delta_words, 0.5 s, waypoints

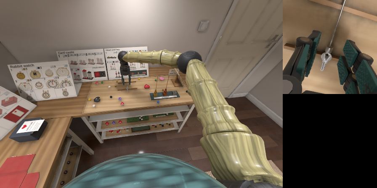R -135 585 740, 1 100 -9, 99 0 12, 40. Base. Head -7 45. Camera 652, 0 71 71, 100 0 0

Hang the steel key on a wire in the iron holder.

R right 1 down 37 tipaway 0 B500500500
